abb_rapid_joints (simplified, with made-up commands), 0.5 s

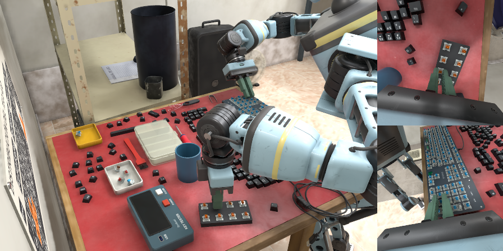R joints 115 18 -86 92 124 -75 101, 402 51 789, -58 45 -68, 57 82 5, 10. L joints 133 114 -96 118 88 -92 38, 290 573 780, 0 -1 -100, -55 83 -1, 10. Torso joints 259. Base. Camera 70 1089 1346, 41 -73 -54, -88 -48 -2
T_ROB_R: MoveAbsJ [114.6,18.3,-86.2,92.3,124.1,-75.1,101.4], v10, fine, tool0;
T_ROB_R: g_MoveTo 10.3;
T_ROB_L: MoveAbsJ [132.9,113.9,-95.8,118.3,88.2,-91.8,37.9], v10, fine, tool0;
T_ROB_L: g_MoveTo 9.6;
Set_torso [258.8];
Set_base [0.0,0.0,0.0];

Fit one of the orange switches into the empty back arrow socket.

T_ROB_R: MoveAbsJ [114.3,18.0,-87.0,92.1,123.0,-74.9,101.4], v20, fine, tool0;
T_ROB_R: g_MoveTo 9.8;
T_ROB_L: MoveAbsJ [132.7,114.0,-96.3,118.3,87.8,-90.9,37.9], v10, fine, tool0;
T_ROB_L: g_MoveTo 0.0;
Set_base [-0.2,-0.2,0.0];
